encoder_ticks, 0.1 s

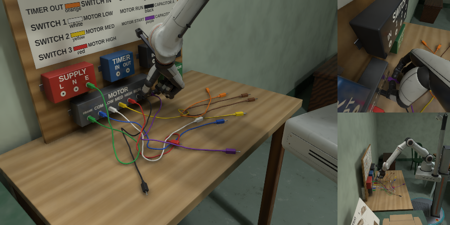R joints -30 45 95 133 -34 -14, 711 288 46, 34 44 -84, 38 -87 -30, 0, tips 27 52 154, 28 80 156, 9 64 89, -15 62 79, -32 59 72. Torso joints 576. Base. Camera -189 637 497, 79 -37 -48, -44 -90 -4
1705,2564,3130,3561,1662,1889,0,27,52,154,28,80,156,9,64,89,-15,62,79,-32,59,72,576,0,0,2048

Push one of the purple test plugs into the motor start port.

1703,2568,3119,3568,1659,1881,0,29,72,144,30,61,145,9,64,89,-15,62,79,-31,59,72,576,0,0,2048
